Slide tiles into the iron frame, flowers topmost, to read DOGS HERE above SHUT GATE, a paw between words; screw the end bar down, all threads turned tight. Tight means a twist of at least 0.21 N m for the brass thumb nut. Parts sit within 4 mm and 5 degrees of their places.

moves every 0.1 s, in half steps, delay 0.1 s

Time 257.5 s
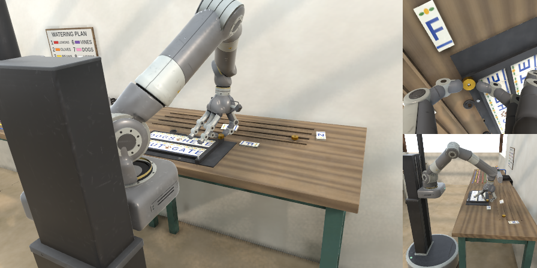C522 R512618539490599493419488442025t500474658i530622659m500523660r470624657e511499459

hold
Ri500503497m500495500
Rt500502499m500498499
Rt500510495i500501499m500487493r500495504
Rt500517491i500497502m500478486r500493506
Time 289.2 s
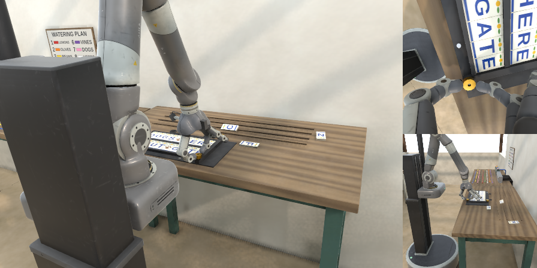C522 R490617497508599509563488577025t500474658i530625657m500523660r470622659e459466441

R500498500502428501500
R500498500502428501500
R502498501500428500500
R502498501500424500500
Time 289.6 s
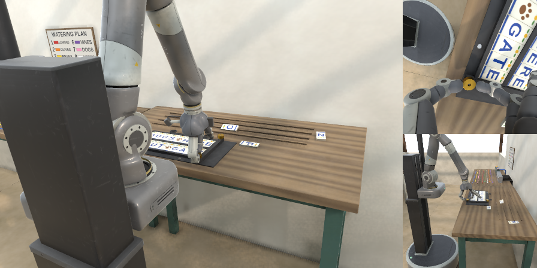C522 R489617497502599512512488598025t500474658i530625657m500523660r470622659e463466439

R500498500499422502500
R500498500499420502500
R500500500500416500500
R500498500500410500500
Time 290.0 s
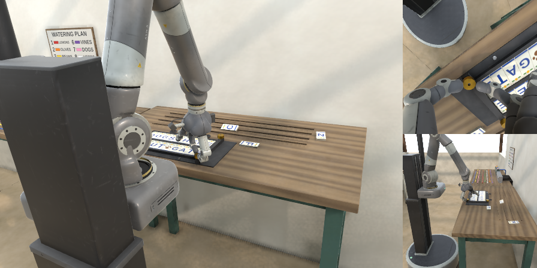C522 R489617497495599511454488588025t500474658i530625657m500523660r470622659e467467439

R500498500499404502500
R500498500499400502500t500501500e540512502
R500500500500396500500t500500501
R500498500500392500500
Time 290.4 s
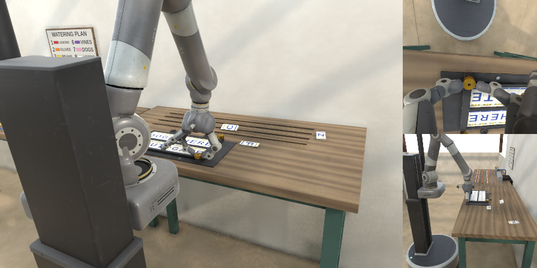C522 R489617497488599504407488534025t500475657i530625657m500523660r470622659e474469439

R497498500500388500500
R500498500500392500500m500501501
R501498498500428500500
R500498500500474500500t500500499
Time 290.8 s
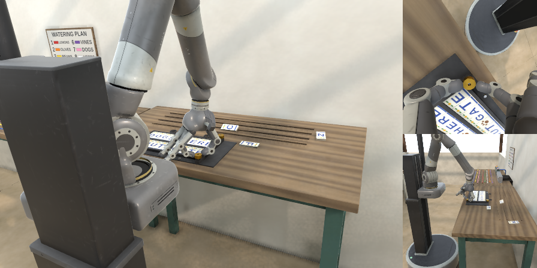C522 R489617497489599494413488453025t500474658i530625657m500523660r470622659e481471440

hold
hold
Rm500497500
Rm500495500
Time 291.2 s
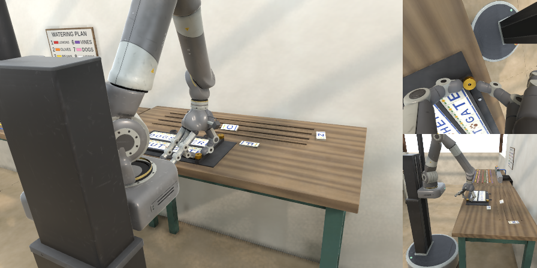C522 R489617497490599493419488443026t500474658i530625657m500523660r470622659e481472440

Rm500495500
Rt500502499m500497498r500502498
Rt500510496i500497503m500486492r500499500
Rt500516492i500493506m500477485r500496503
R500498500500502500500t500518491i500492506m500474484r500493506
R500500500500538500500t500517491i500492506m500475485r500494505
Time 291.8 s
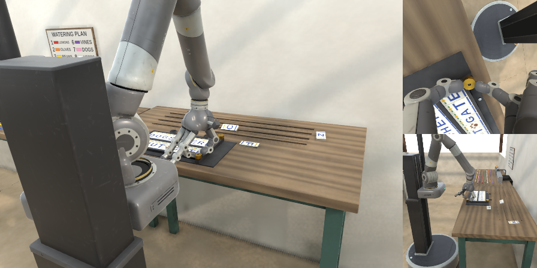C522 R489617497490599493419488443021t500476657i530622659m500520659r470618663e481472440

R500500500500584500500t500518490i500492506m500473484r500496503
R498500499500608500500i500492505r500496503
R498500499500614500500t500518490i500492505m500472483r500497502
R500500500499610502500i500492505r500498501
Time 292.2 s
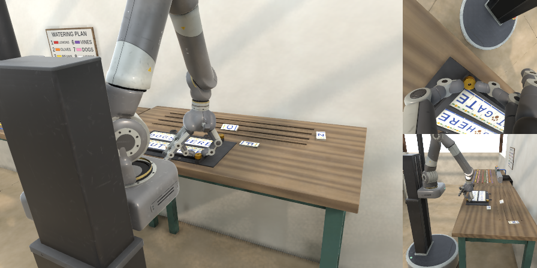C522 R489617497488599499401488492020t500476658i530612667m500520659r470611668e478470439

R500502500499604502500i500492505r500498501
R500502500500600500500i500492505r500498501
R499500502500594500500i500492504r500496503
R499500502500590500500i500494503r500495503
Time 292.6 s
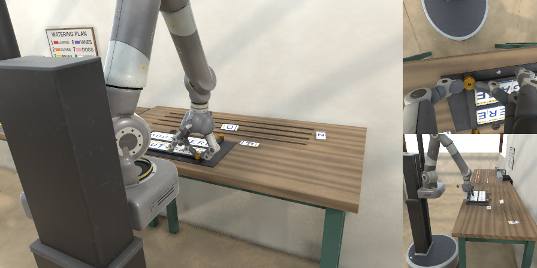C522 R489617497492599508427488567020t500476658i530603673m500520659r470608670e471468438

R499502502500584500500
R499502502500578500500i500496502m500472483r500501499
R499500502500576500500t500519489i500497501r500500499
R499500502500574500500r500498501
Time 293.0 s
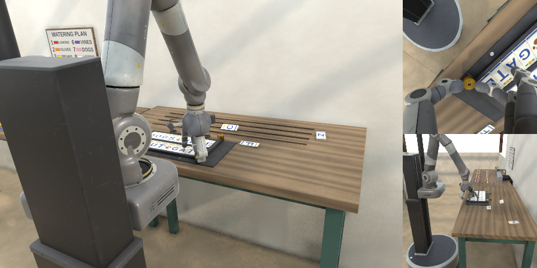C522 R490617497498599512483488598020t500476658i530597676m500520659r470603673e465467439

R499502502500572500500
R499502502500572500500r500495503
R500500503500572500500
R500500503500572500500r500498501
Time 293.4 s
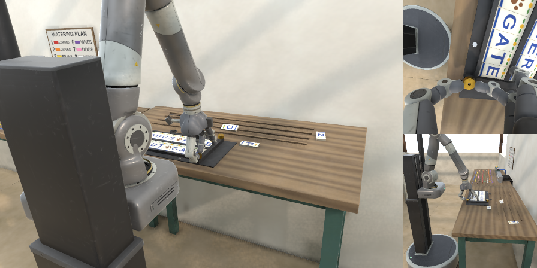C522 R490617497505599511539488591020t500476658i530594676m500520660r470601674e461466440

R500502503500572500500
R500502503501574498500
R500500503501576498500
R502500501500578500500
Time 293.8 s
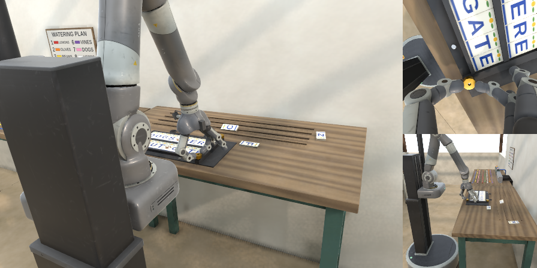C522 R490617497510599507582488556020t500476658i530594676m500520660r470599675e458466442

R502502501500584500500
R502502501500588500500
R502500501498594499500
R502500501498602499500
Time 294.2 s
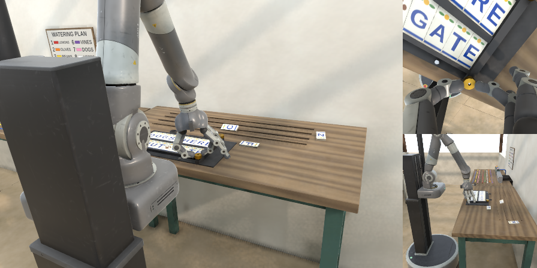C522 R490617497512599499599488495020t500476658i530594676m500520660r470599675e456467446

R502502501501606498500
R502502501501610498500
R502500501500612500500
R503500500500612500500
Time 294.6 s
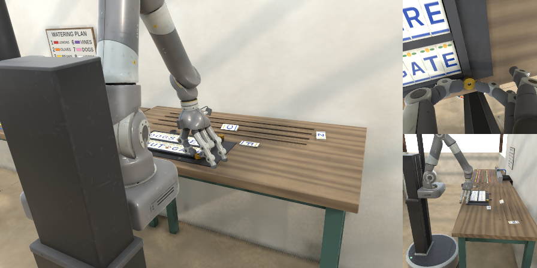C522 R490617497508599491564488424020t500476658i530594676m500520660r470599675e455469451

R503500500498612499500
R501500498498612499500
R501500498500612500500
R501500498500614500500
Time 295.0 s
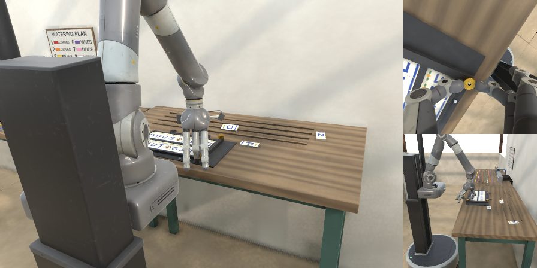C522 R489617497498599488484488402020t500476658i530594676m500520660r470599675e454470455

R501500498500588500500
R501500498500540500500m500473484r500499500
hold
hold
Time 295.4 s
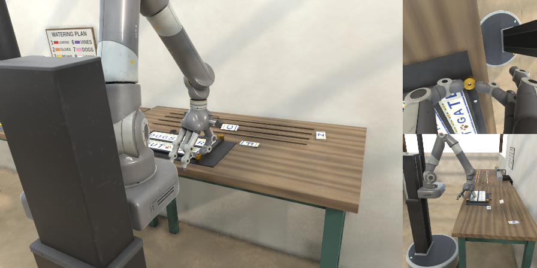C522 R489617497492599492430488429020t500476658i530594676m500520660r470599675e454471456

Rt500515492m500479489r500499500
Rt500505498m500492497r500500501
Rt500499500m500501500r500501500
Rt500498500m500502500
Rt500497500m500503500
hold
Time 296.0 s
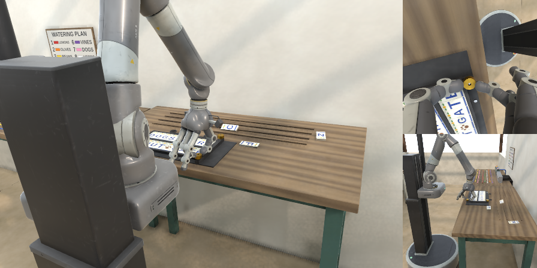C522 R489617497492599492430488429023t500475658i530594676m500521660r470599675e454471456

R500500500500492500500t500498500
R500498500500452500500
R500498500500408500500
R500498500500390500500t500501500i500506497r500504497e509498492
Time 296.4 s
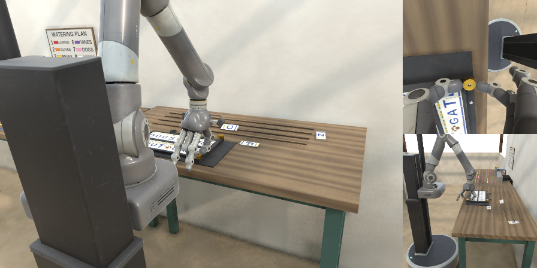C522 R489617497494599490451488414026t500473658i530594676m500523660r470599675e454471456

R500498500500388500500i500516491r500514492
R500496500500388500500i500517491m500501500r500516490
R500496500500388500500i500516490r500516490
R500498500500388500500i500512492r500510492
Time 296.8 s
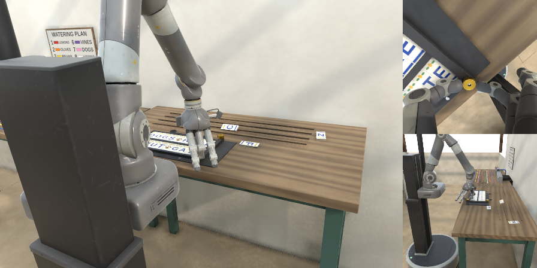C522 R490617497504599489535488407026t500474658i530609669m500523660r470613667e455470453

R500500500500390500500i500511491r500509492
R500498500500392500500i500509493r500509492
R500498500500394500500t500501500r500507494
R500498500500400500500r500506495
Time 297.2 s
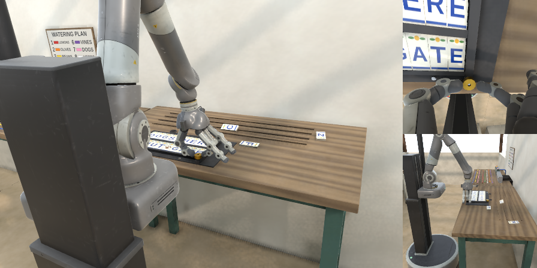C522 R490617497511599496593488465026t500474658i530622659m500523660r470618663e456468449

R500498500500408500500r500503497
R501498498500412500500r500504496
R502496501500418500500
R500498500500422500500r500503497
